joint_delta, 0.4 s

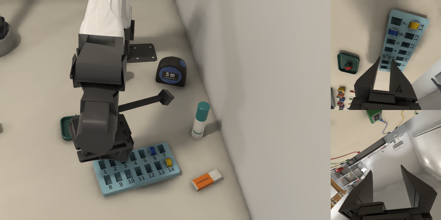R joints -42 -90 167 29 47 8, 256 -314 123, 98 4 -20, 3 94 33, 75. L joints 11 18 102 60 88 -67, 389 270 39, 0 -3 -100, 98 19 -1, 31. Camera 878 194 733, -63 20 -75, 19 98 9

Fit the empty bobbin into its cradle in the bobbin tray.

L499507506490502493500
